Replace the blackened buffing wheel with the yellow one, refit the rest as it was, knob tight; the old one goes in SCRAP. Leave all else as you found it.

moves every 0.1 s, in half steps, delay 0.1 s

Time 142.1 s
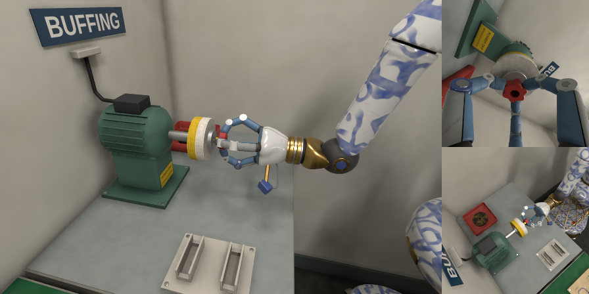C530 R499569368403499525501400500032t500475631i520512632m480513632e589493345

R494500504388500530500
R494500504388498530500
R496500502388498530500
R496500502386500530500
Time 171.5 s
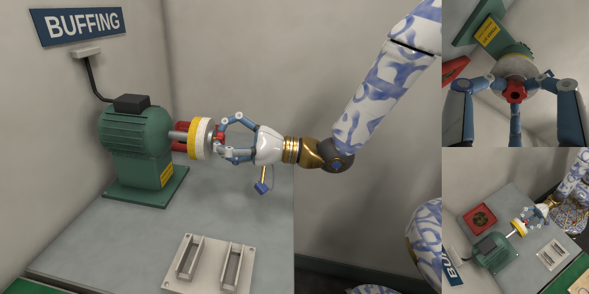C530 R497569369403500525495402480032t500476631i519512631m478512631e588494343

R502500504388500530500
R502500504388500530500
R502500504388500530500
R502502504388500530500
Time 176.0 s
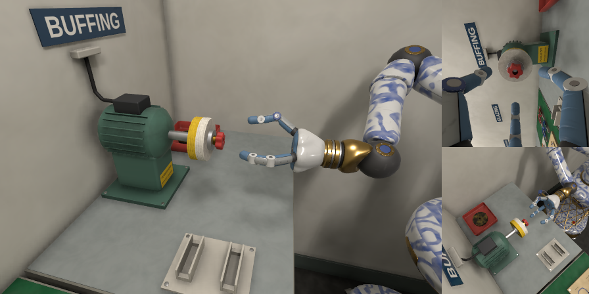C530 R516568364403501526486581444090t500447647i545526646m454526647e621536409

hold
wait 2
R500498498
hold
hold
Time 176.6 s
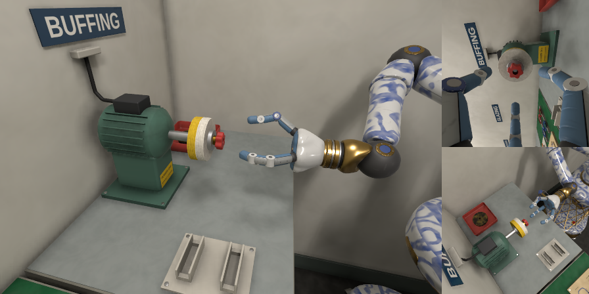C530 R516568364403501526486581444090t500447647i545526646m454526647e620536409

hold
hold
hold
hold
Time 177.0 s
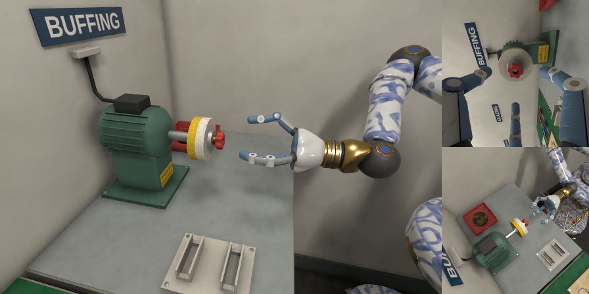C530 R516568364403501526486581444090t500447647i545526646m454526647e620536409

hold
hold
hold
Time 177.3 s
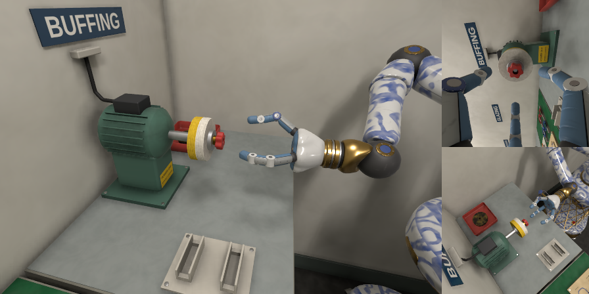C530 R516568364403501526486581444090t500447647i545526646m454526647e620536409

R500500500
done
